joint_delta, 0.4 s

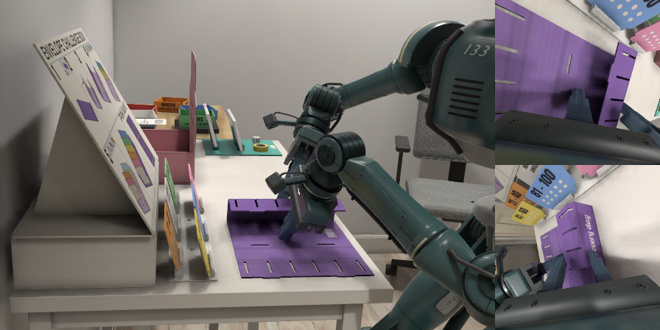R joints 53 45 -68 130 -132 65 87, 406 -45 66, 41 51 -76, 0 -83 -56, 44. L joints 30 27 -43 119 -134 85 62, 419 35 17, 28 -47 -84, 0 -87 48, 0. Torso joints 328. Base. Camera 630 999 414, -13 -95 -27, -99 13 4

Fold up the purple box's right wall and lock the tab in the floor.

R510495481493487550490487 L495498491484493496495500 T499 B500500500
